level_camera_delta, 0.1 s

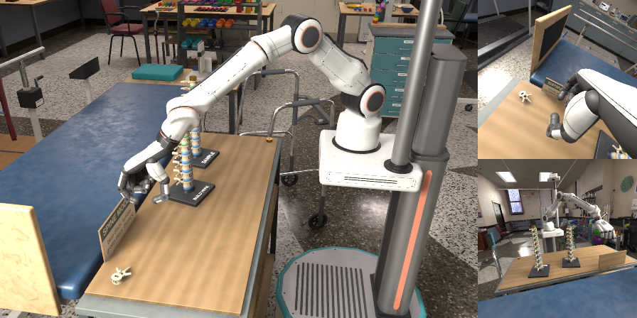R -269 714 1041, 7 97 -22, -98 11 16, 22, tips 24 36 155, 24 98 157, 9 62 105, -14 57 94, -31 55 84. Base. Camera 903, 0 48 88, 100 0 0

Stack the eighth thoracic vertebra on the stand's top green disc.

R491537450497506505499t500500500m500500500r500500499l500500500 B500500500
